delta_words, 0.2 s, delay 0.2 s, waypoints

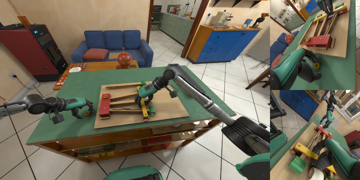R 58 433 319, -5 100 -1, -99 -5 -15, 18, tips 15 32 124, 23 64 125, 6 64 125, -10 43 56, -22 42 51. L -271 461 272, 2 100 2, -60 3 -80, 41, tips 15 -17 124, 24 -72 125, 6 -73 125, -10 -40 65, -22 -39 59. Base. Head -8 37. Camera 485, 1 71 71, 100 -2 0

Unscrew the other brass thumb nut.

R down 1 tipaway 0 close 15t502511497i499493498m500495498r500500500l500500500 L right 4 up 29 away 4 cw 6 close 3t500496500i500500500r500500500l501500499 B500500500 E495502
